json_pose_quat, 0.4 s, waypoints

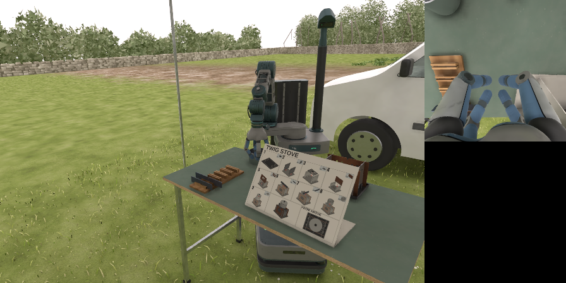R 386 -246 934, 1 0 -100, 99 10 1, 27, tips 0 -23 157, 23 0 157, 0 23 157, -23 0 158. Base. Camera 1747 -310 1479, -94 -12 -32, -11 99 -5
{"arm": {"position": [0.386, -0.246, 0.934], "rotation": [0.003, 0.670, 0.742, 0.002], "gripper": 0.027, "thumb": [0.000, -0.023, 0.157], "index": [0.023, 0.000, 0.157], "middle": [0.000, 0.023, 0.157], "ring": [-0.023, 0.000, 0.158]}, "base": [0.000, 0.000, 0.000]}

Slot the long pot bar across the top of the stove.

{"arm": {"position": [0.401, -0.410, 0.917], "rotation": [0.003, 0.668, 0.744, 0.000], "ring": [-0.024, 0.000, 0.157]}}
